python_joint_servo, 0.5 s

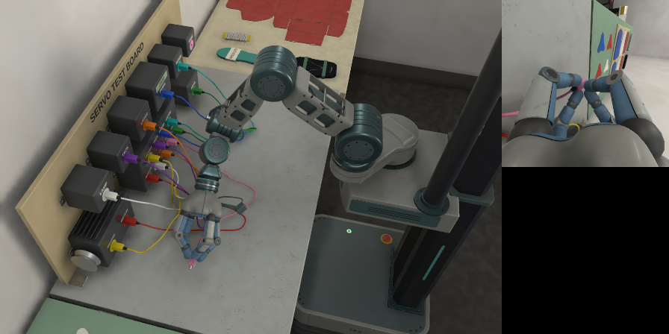R joints -53 49 47 110 -59 10 -23, 497 445 899, -2 84 -54, 70 39 60, 13, tips 0 -22 155, 10 0 150, 0 10 150, -19 0 154. Torso joints 590. Base. Camera 223 992 1932, 15 -63 -76, -97 -24 1
arm.servo_j([-0.931, 0.852, 0.816, 1.912, -1.026, 0.171, -0.403])
arm.gripper.move(0.013)
arm.move_thumb(0.000, -0.022, 0.155)
arm.move_index(0.010, 0.000, 0.150)
arm.move_middle(0.000, 0.010, 0.150)
arm.move_ring(-0.019, 0.000, 0.154)
torso.move(0.590)
base.move(0.000, 0.000, 0.000)

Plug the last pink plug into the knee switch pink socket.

arm.servo_j([-0.974, 1.046, 0.614, 2.155, -0.989, 0.171, -0.454])
arm.gripper.move(0.000)
arm.move_thumb(0.000, -0.007, 0.148)
arm.move_index(0.000, 0.000, 0.144)
arm.move_middle(0.000, -0.001, 0.144)
arm.move_ring(0.001, -0.002, 0.143)
